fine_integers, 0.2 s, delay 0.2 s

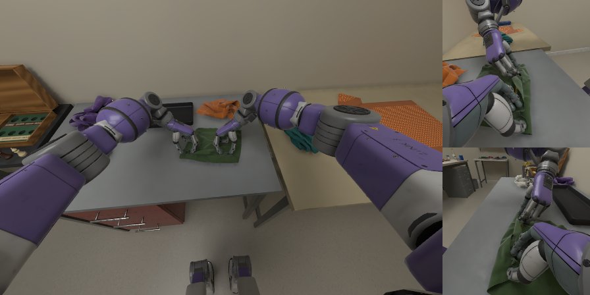R 484 -55 826, -50 0 -87, 23 96 -13, 26, tips 15 26 124, 24 67 125, 7 68 125, -10 40 66. L 500 107 827, -46 1 -89, -15 99 8, 26, tips 15 -26 124, 24 -67 125, 6 -68 125, -10 -40 66. Base. Head -5 55. Camera 143 -6 1341, 57 -5 -82, -9 -100 0
48385,-5496,82565,-3490,-25960,928,2603,1534,2627,12413,2364,6702,12529,658,6758,12504,-993,4031,6599,49977,10730,82688,2288,-26598,-625,2646,1543,-2581,12436,2385,-6681,12521,595,-6774,12528,-992,-4037,6600,0,0,0,-859,9582

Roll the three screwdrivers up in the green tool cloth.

48714,-5744,84012,-3566,-26672,807,2626,1544,2550,12449,2368,6707,12527,675,6752,12522,-994,4023,6572,50303,11042,83985,2332,-27195,-503,2645,1549,-2554,12458,2387,-6673,12523,592,-6777,12531,-993,-4029,6574,0,-9,0,-863,9581
